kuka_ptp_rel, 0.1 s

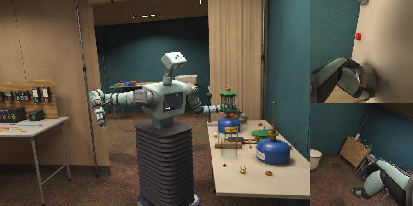R joints -67 39 84 129 111 -58 34, 188 -578 303, 35 5 -93, 75 -61 25, 29, tips 12 18 104, 17 60 105, 4 60 105. L joints -16 37 51 87 34 -68 13, 159 782 22, -38 39 -84, -72 -69 0, 61, tips 13 -5 105, 18 -79 106, 3 -78 105. Torso joints 183. Base. Camera 1362 -1121 638, -78 60 -18, 62 78 -7

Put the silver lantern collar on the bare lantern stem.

R: GRIP(29.8)
L: PTP_REL {A1 -0.26, A2 1.75, A3 1.00, A4 1.25, A5 4.37, A6 -3.27, A7 -0.32}
L: GRIP(46.3)
